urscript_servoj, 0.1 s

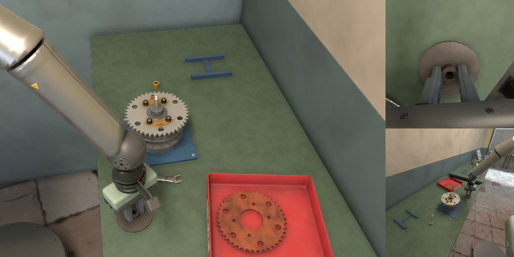R joints 31 38 8 109 -9 34 42, 485 -212 20, 0 0 -100, -87 -50 0, 22. Torso joints 536. Camera 487 -669 777, 18 66 -73, 97 -22 4
servoj([0.5495, 0.6664, 0.1349, 1.8970, -0.1537, 0.5884, 0.7303])
rq_move(205)
set_torso([0.536])

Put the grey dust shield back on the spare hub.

servoj([0.5507, 0.6602, 0.1362, 1.8973, -0.1521, 0.5945, 0.7287])
rq_move(254)
